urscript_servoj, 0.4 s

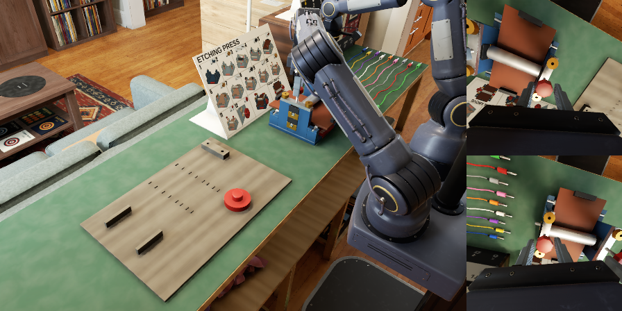R joints -32 31 -41 86 -1 68 157, 497 -238 183, 0 0 -100, -33 95 0, 40. L joints -18 54 37 67 -43 85 -105, 496 -67 184, 0 0 -100, -32 95 0, 40. Torso joints 529. Base. Camera -12 892 773, 49 -60 -64, -77 -64 1
servoj([-0.5575, 0.5327, -0.7131, 1.5071, -0.0094, 1.1859, 2.7357]) # right
rq_move(162) # right
servoj([-0.3070, 0.9427, 0.6371, 1.1653, -0.7517, 1.4838, -1.8330]) # left
rq_move(163) # left
set_torso([0.529])
set_base([0.000, 0.000, 0.0000])

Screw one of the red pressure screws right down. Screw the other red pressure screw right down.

servoj([-0.4381, 0.4936, -0.5267, 1.5053, -0.1181, 1.1930, 2.0065]) # right
servoj([-0.3859, 0.9044, 0.4731, 1.1661, -0.6291, 1.4336, -1.0777]) # left
